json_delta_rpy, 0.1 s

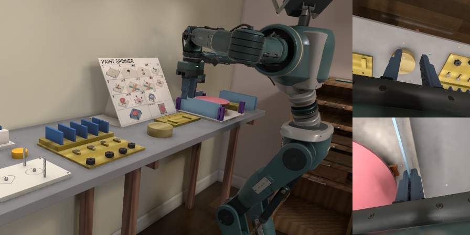R 565 -124 77, 0 0 -100, 100 0 0, 2. L 280 382 179, 0 0 -100, -1 100 0, 34. Base. Camera -315 1342 389, 53 -81 -25, -81 -57 10

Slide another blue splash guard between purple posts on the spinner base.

{"right": {"grip": 0.00}}
